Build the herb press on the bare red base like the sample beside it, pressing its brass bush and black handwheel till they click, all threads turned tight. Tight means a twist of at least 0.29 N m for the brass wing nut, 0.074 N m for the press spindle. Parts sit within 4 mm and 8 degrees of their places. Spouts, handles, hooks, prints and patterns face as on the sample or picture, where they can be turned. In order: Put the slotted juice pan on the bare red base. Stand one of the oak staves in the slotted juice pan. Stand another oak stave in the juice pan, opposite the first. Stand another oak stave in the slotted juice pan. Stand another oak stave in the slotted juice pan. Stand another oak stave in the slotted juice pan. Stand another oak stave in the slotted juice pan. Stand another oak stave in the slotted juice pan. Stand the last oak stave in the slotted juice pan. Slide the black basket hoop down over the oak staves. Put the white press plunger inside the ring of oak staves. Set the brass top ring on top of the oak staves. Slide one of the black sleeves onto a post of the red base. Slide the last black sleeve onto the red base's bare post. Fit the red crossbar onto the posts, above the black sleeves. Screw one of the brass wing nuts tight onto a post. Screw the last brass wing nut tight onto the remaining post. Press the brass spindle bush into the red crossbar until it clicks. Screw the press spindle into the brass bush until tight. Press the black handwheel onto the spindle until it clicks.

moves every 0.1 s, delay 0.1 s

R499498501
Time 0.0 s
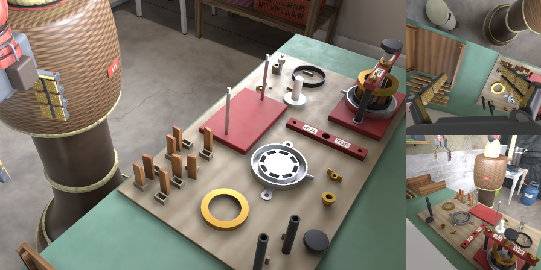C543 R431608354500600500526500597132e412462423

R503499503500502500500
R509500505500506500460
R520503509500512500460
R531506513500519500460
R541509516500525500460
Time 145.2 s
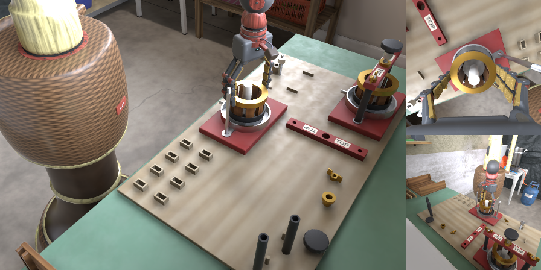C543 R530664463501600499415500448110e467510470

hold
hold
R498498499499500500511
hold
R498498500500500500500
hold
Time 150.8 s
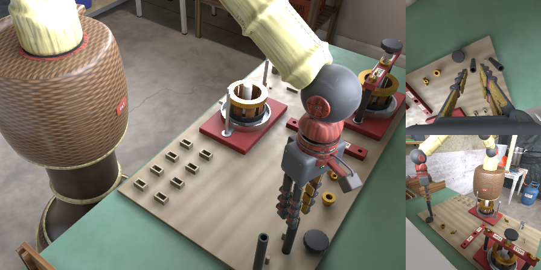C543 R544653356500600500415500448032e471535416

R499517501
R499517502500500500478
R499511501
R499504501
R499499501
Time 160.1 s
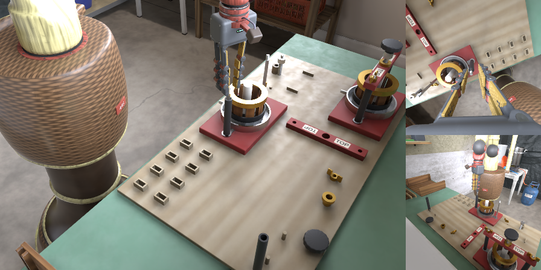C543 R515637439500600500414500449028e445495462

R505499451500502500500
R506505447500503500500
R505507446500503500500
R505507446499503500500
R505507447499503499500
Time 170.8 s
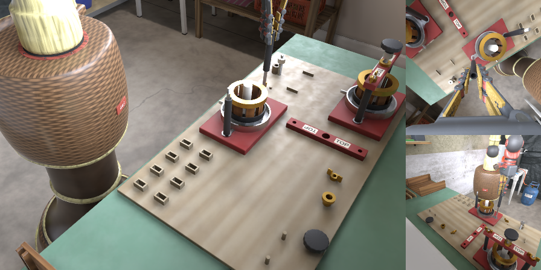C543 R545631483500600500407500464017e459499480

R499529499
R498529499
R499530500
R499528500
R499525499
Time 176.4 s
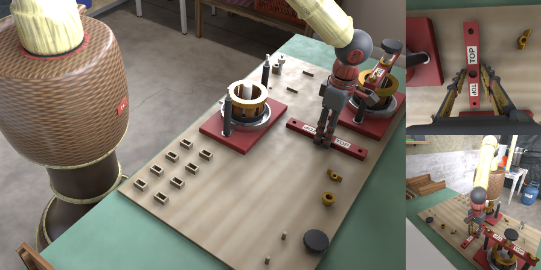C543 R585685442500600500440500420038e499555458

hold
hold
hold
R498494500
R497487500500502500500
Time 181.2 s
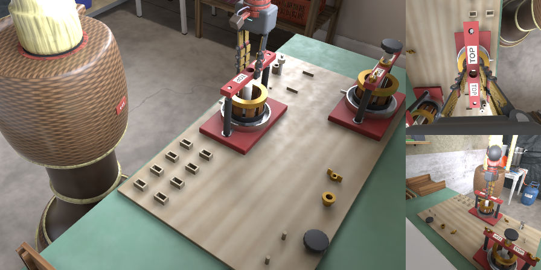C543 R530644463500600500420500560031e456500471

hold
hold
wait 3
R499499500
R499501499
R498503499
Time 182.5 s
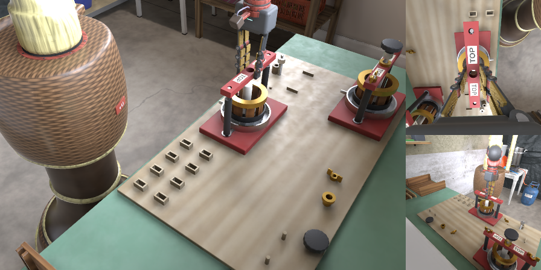C543 R530644463500600500420500560031e457500471

hold
hold
R499494499
R499492499
R500488499
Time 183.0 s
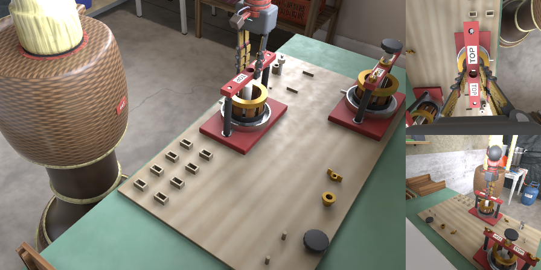C543 R530644463500600500420500560031e456500471

R499486499
R499487499
R499490499
hold
R499496500
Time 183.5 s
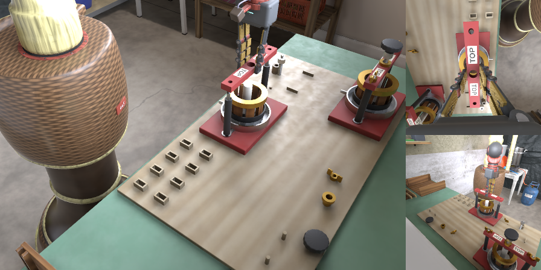C543 R530639463500600500420501560031e454498471

hold
hold
hold
R498499499
R498501499
R498503499
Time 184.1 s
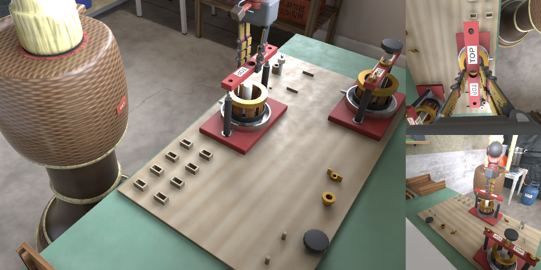C543 R530639463500600500420500560031e453498471

R499503499
R499503500
R499503500
R499502499
R499502499
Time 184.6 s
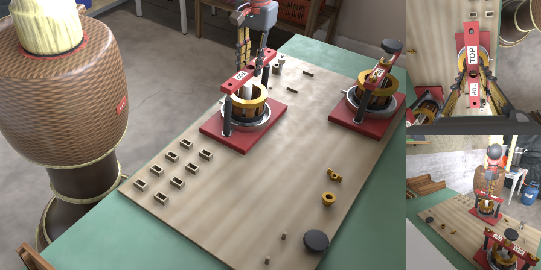C543 R530642463500600499420500560031e455499471

R499503499
R499503499
R499503499
R499505499
R499507499
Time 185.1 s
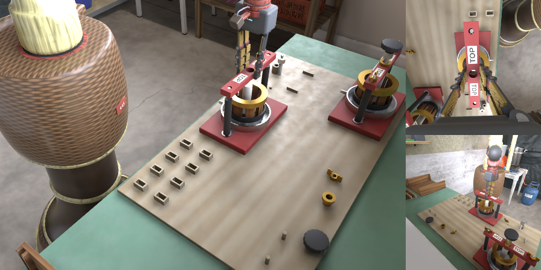C543 R530644463500600500420500560031e456500471

R499498499
hold
hold
R499498499
hold
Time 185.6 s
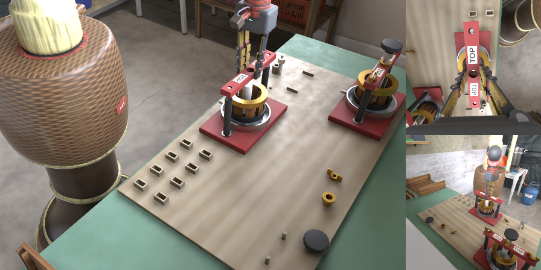C543 R530644463500600500420500560031e456500471

R499499499
R499501499
R499504499501500499500
R499506499
R499508499
R500498499500500500500
hold
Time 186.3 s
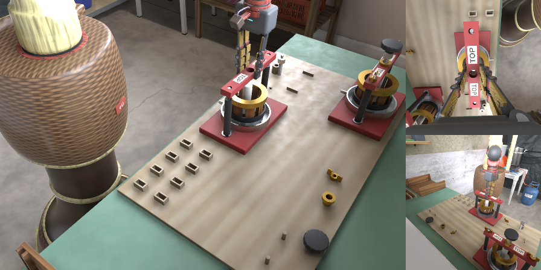C543 R530644463500600500420500560031e457501471

hold
hold
hold
R499496499
R499493499
R499489499
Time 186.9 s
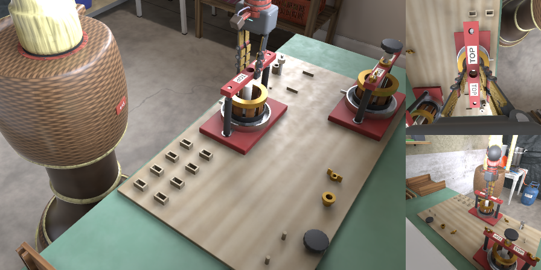C543 R530644463500600500420500560031e456500471

R500486499
R499487499
R500489499
hold
hold
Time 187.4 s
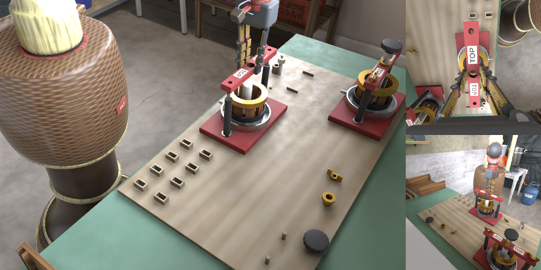C543 R530640463500600500420500560031e454498471

hold
hold
hold
R498498499
R497500499
R497502499
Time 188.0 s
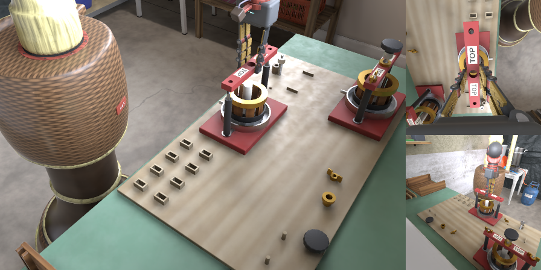C543 R530639463500600500420500560031e454498471

R498503499
R499504499
R499504500
R499503500
R499502499
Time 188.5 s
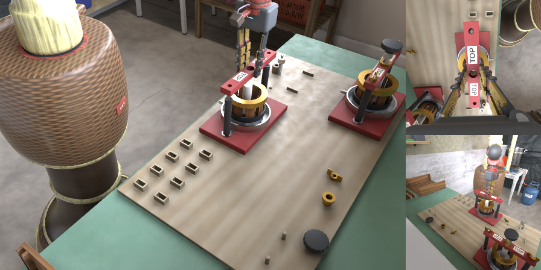C543 R530643463500600500420500560031e455499471

R499503499
R499503499
R499497499
hold
hold
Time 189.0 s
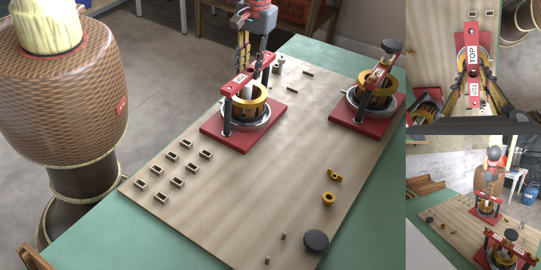C543 R530644463500600500420500560031e456500471

hold
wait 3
R499499499
R499502499
R499504499
R499505499
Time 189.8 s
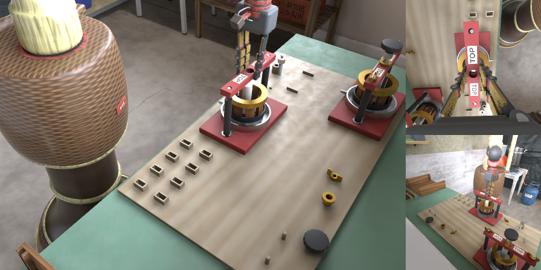C543 R530644463499600499420500560031e457501471

R499506499
R499508499502500498500
R499509499501500499500
R498508499
R499498499500500500500
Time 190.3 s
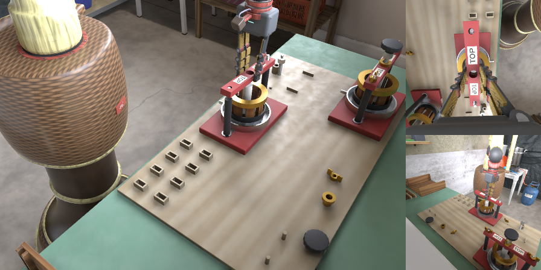C543 R530646463498600497420500560031e459502471

hold
hold
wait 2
R499495499
R499493499
R499489499
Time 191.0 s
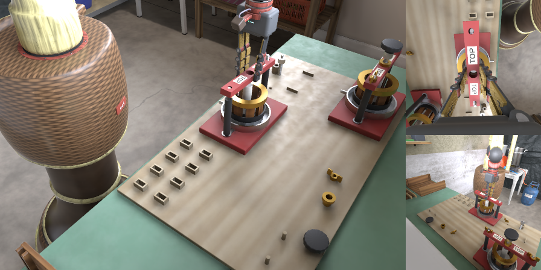C543 R530646463498600498420499560031e458502471

R499484499
R499480499
R499475499
R500477499
R499492499
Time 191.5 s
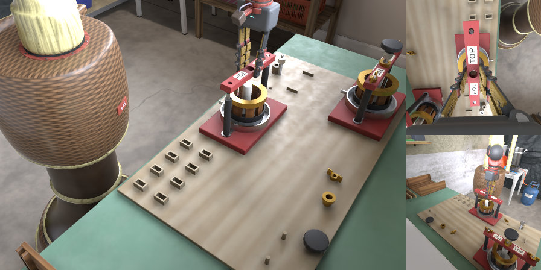C543 R530641463498600497420500560031e455499472

R500498499
hold
hold
hold
R498498499500501499500
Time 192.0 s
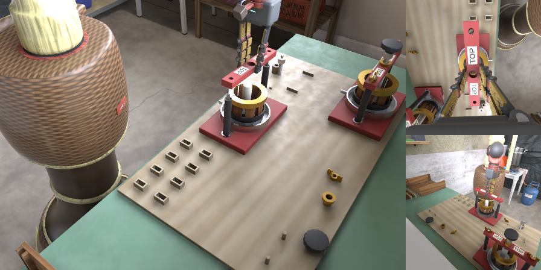C543 R530639463497600498420499560031e455498472

R498500499502501498500
R498502499504501496500
R498502498504501497500
R499502499
R499503499
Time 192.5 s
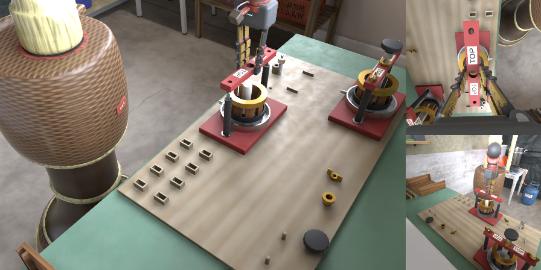C543 R530641463501600502420500560031e454498470

R500504500
R499503499
R499503499
R499503499
R499504499499500500500
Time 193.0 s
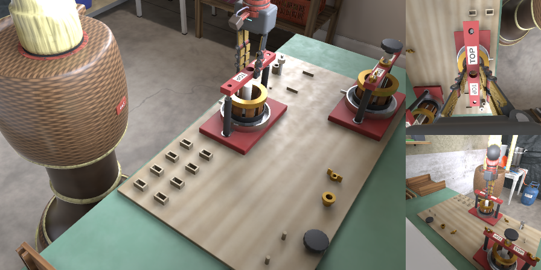C543 R530643463501600503420500560031e455500470

R499505499
R499497499499500501500
hold
hold
hold
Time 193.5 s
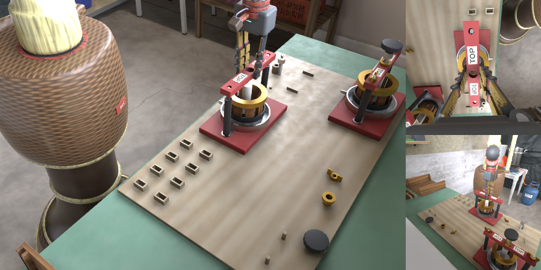C543 R530644463501600503420499560031e455500470

hold
hold
R499499499498500500500
R499500499
R499503499
R499505499
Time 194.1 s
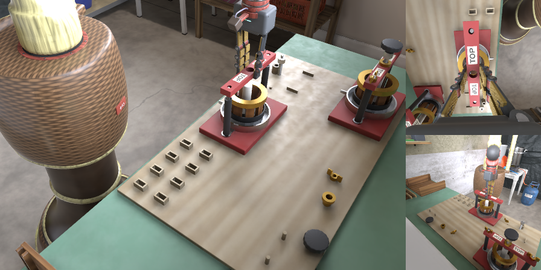C543 R530644463502600503420500560031e455500470

R499506499
R499507499497500502500
R499498499500500500500
hold
hold
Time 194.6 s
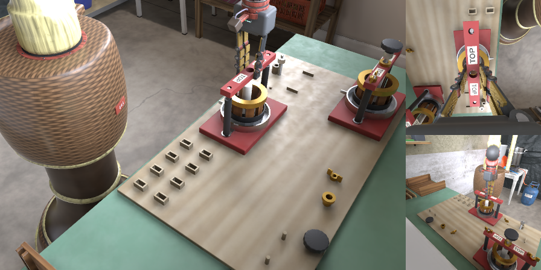C543 R530644463502600503420499560031e456500470

hold
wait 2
R498497500
hold
hold
R497497499
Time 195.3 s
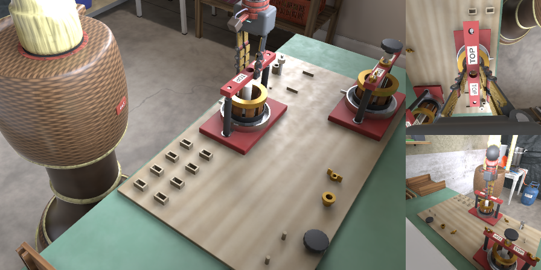C543 R530644463502600503420500560031e455500470

hold
hold
hold
R499498500
R499500500
R498502499
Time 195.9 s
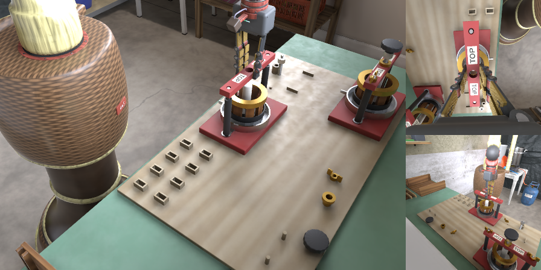C543 R529644463502600503420500560031e455500470

R498503499
R499503499
R499503499
R499503500
R498503500
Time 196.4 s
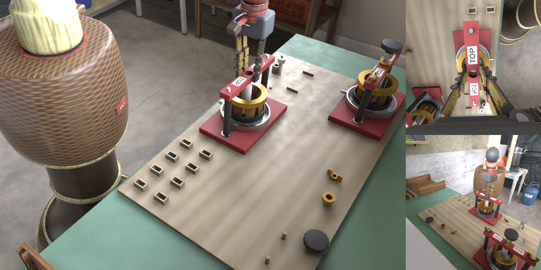C543 R529647463502600503420500560031e456501470

R498502499
R498501499
hold
hold
R499499499500500500510
hold
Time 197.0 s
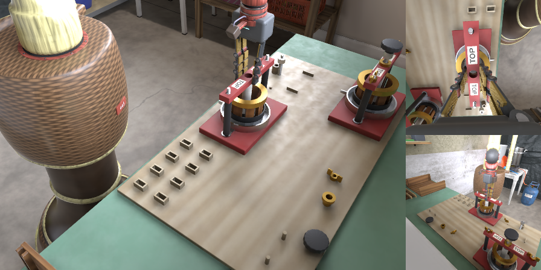C543 R529648463502600503420500560031e457502469

hold
hold
hold
hold
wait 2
R499493500
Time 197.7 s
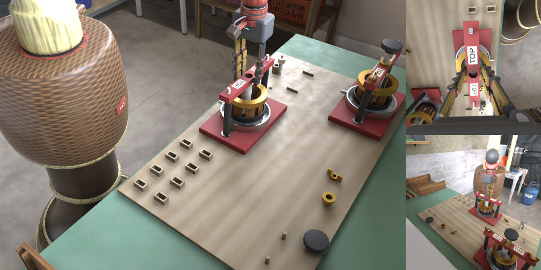C543 R529648463502600503420500560041e457502469

R499487500
R500478502
R501472507500501500491
R507472517500502500500
R512478528500503500500
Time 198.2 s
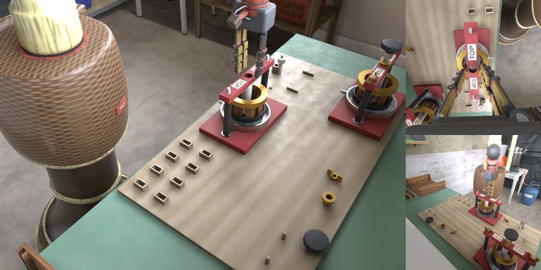C543 R530641464502600503420500561041e453498471

R517487539499504501500
R519496546499506501500
R520503548499506500500
R518510544500505500500
R514521536500504500500
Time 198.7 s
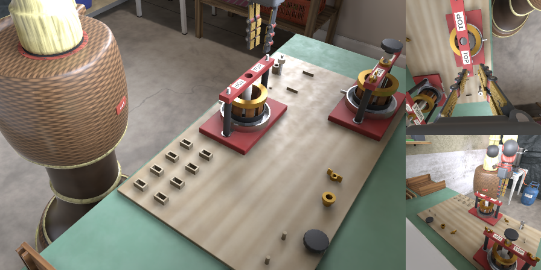C543 R539636485501600501426501567032e457499480

R510533528501504500500
R507544520501503500500
R505549514
R503552511500501499500
R503550509
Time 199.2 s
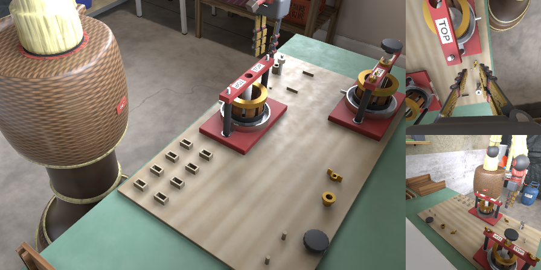C543 R545655499500600500430500571032e470512488

R501543507500501499500
R501534504
R500521502
R498510500
hold
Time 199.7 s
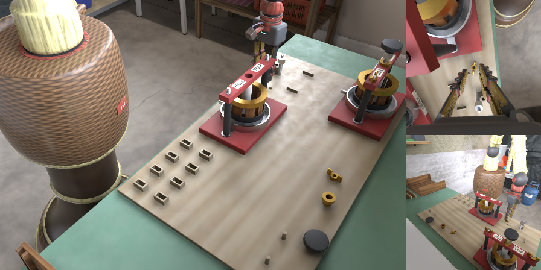C543 R547676503500600499431500572032e480525492

R498499499
R499499499
hold
hold
hold
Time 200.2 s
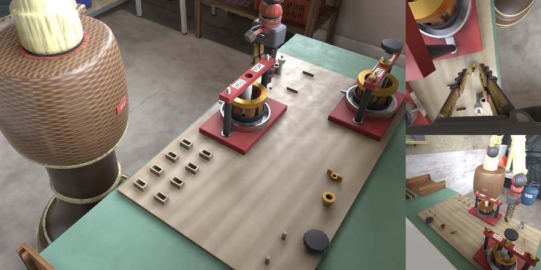C543 R547676503501600500431501572032e480526492

R499502500
R499506500
R498510500
R499511499
R499512499
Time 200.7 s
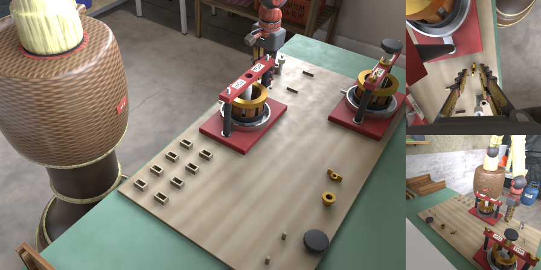C543 R547680503501600500431501572032e481528492

R499513499501500500478
R498509500
R499504500
hold
hold
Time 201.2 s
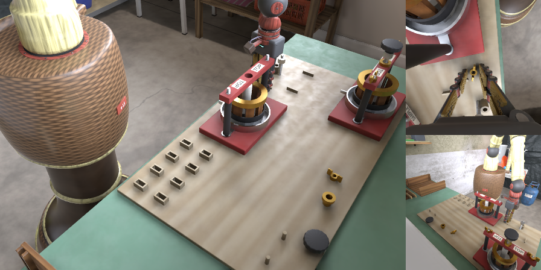C543 R547685503500600500431500572032e484532492

hold
hold
R499498499
hold
hold
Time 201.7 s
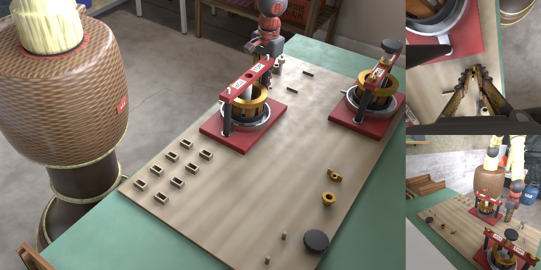C543 R547685503500600500431500572017e484532492

R499493499
R499487499500499500500
R499476498500495500500
R498465496500491500500
R498454493500486500500
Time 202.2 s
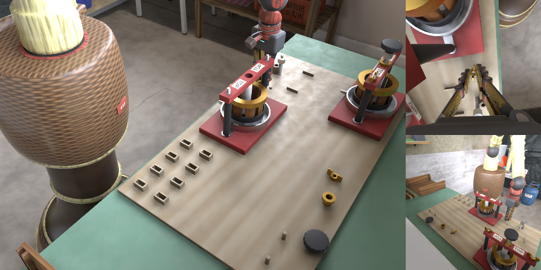C543 R547679503501600500427500569017e482529492

R498448491500481500500
R498446490500479500500
R498446490499478501500
R498449490499476501500
R498453490500474501500
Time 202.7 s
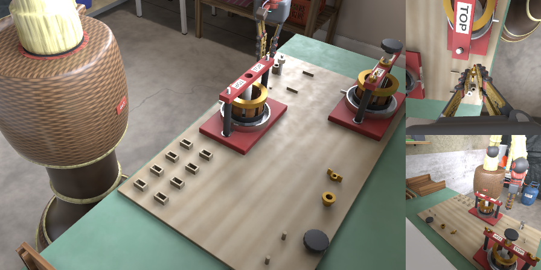C543 R546652498501600500408501539017e471512488

R498462488500472501500
R498471486500469500500
R498482485500466500500
R497489485500464500500
R497494485500463500500
